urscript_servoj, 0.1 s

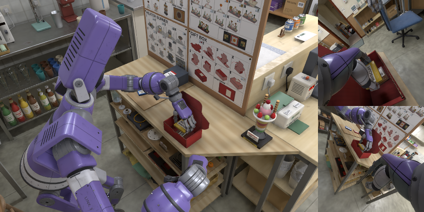R joints 60 59 -16 107 98 -79 -38, 472 -237 987, 7 15 -99, 38 91 17, 25, tips 15 27 124, 24 67 126, 7 67 126, -10 40 66. L joints 70 39 -40 111 66 -78 -8, 492 89 914, 0 0 -100, -53 85 1, 69, tips 16 -5 124, 21 -89 125, 4 -89 125, -13 -89 121. Torso joints 413. Base. Camera 318 -754 1800, 6 75 -66, 99 -13 -6
servoj([1.0422, 1.0301, -0.2774, 1.8713, 1.7187, -1.3707, -0.6619]) # right
rq_move(187) # right
set_thumb([0.015, 0.027, 0.124]) # right
set_index([0.024, 0.067, 0.126]) # right
set_middle([0.007, 0.067, 0.126]) # right
set_ring([-0.010, 0.040, 0.066]) # right
servoj([1.2300, 0.6795, -0.7017, 1.9418, 1.1445, -1.3631, -0.1363]) # left
rq_move(71) # left
set_thumb([0.016, -0.005, 0.124]) # left
set_index([0.021, -0.089, 0.125]) # left
set_middle([0.004, -0.089, 0.125]) # left
set_ring([-0.013, -0.089, 0.121]) # left
set_torso([0.413])
set_base([0.000, 0.000, 0.0000])

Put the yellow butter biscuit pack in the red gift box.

servoj([1.0409, 1.0300, -0.2763, 1.8698, 1.7201, -1.3703, -0.6638]) # right
set_thumb([0.015, 0.027, 0.125]) # right
servoj([1.1701, 0.6850, -0.7147, 1.9237, 1.1086, -1.2983, -0.1725]) # left
rq_move(110) # left
set_thumb([0.016, -0.024, 0.123]) # left
set_index([0.021, -0.080, 0.125]) # left
set_middle([0.004, -0.085, 0.124]) # left
set_ring([-0.012, -0.085, 0.121]) # left
set_base([0.000, 0.000, 0.0002])
